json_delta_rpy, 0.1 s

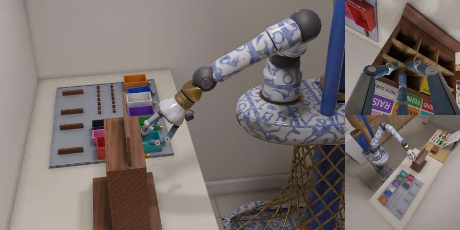R 572 296 1007, 70 1 -71, -2 100 -1, 22, tips 0 -20 147, 17 10 147, -16 10 146. Base. Camera 635 1663 1871, -9 -86 -50, -99 12 -3

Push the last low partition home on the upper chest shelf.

{"arm": {"position": {"x": -1.5, "y": 0.6, "z": 0.0}}}
